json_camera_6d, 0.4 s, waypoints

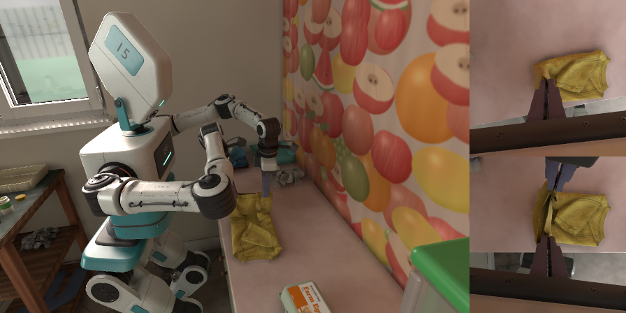R -3 138 995, 27 82 50, 1 52 -86, 4. L 112 132 994, 2 85 52, 0 52 -85, 4. Base. Camera 701, -8 -90 -43
{"right": {"position": [-0.003, 0.138, 0.995], "rotation": [0.962, -0.238, -0.134, 0.008, 0.516, -0.857], "gripper": 0.004}, "left": {"position": [0.112, 0.132, 0.994], "rotation": [1.000, -0.017, -0.007, 0.003, 0.520, -0.854], "gripper": 0.004}, "base": [0.000, 0.000, 0.000]}

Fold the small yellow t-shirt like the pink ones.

{"right": {"position": [-0.003, 0.128, 1.017], "rotation": [0.961, -0.266, -0.074, 0.075, 0.509, -0.857], "gripper": 0.005}, "left": {"position": [0.111, 0.118, 1.022], "rotation": [0.997, -0.044, 0.059, 0.073, 0.517, -0.853], "gripper": 0.004}, "base": [0.000, 0.000, -0.069]}
